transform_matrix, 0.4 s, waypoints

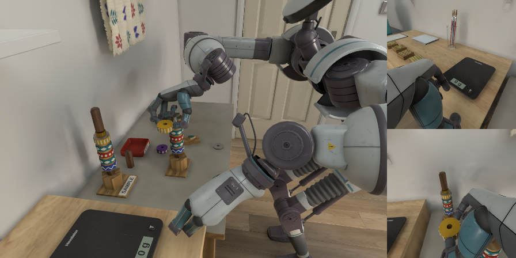R 640 269 239, 23 57 -79, 93 -37 0, 26, tips 24 26 134, 25 89 135, 9 56 78. L 544 557 183, 37 -33 -87, -66 -75 1, 36, tips 23 -19 141, 23 -97 143, 8 -54 93. Camera 516 907 605, 5 -86 -50, -100 -5 -2
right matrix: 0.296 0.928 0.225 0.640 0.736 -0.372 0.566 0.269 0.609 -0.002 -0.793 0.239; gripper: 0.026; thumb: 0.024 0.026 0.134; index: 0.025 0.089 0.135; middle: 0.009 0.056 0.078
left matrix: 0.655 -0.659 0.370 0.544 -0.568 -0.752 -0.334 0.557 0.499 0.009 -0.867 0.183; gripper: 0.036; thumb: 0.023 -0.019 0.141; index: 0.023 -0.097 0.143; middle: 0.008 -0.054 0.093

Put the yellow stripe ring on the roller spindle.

right matrix: 0.165 0.979 0.118 0.627 0.776 -0.203 0.597 0.193 0.608 -0.007 -0.794 0.272; gripper: 0.011; thumb: 0.025 0.036 0.130; index: 0.026 0.080 0.132
left matrix: 0.655 -0.659 0.369 0.544 -0.569 -0.752 -0.333 0.556 0.497 0.008 -0.868 0.183; index: 0.023 -0.098 0.144; middle: 0.008 -0.055 0.093
